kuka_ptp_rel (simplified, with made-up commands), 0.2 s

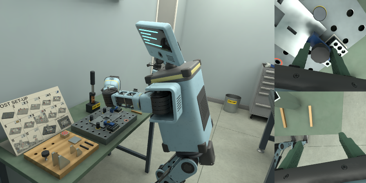R joints 106 94 -71 128 95 -94 26, 346 -436 208, 14 2 -99, 14 -99 0, 81. L joints 98 -5 -81 62 74 -93 94, 523 -75 72, 0 0 -100, 48 -88 0, 45. Torso joints 455. Base. Camera -217 1086 719, 40 -85 -35, -89 -45 6

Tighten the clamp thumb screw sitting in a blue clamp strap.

R: PTP_REL {A1 -0.05, A2 -0.01, A3 -0.05, A4 0.02, A5 -0.04, A6 0.05, A7 0.02}
L: PTP_REL {A1 -0.74, A2 -0.10, A3 1.19, A4 -0.07, A5 -1.19, A6 -0.69, A7 22.65}
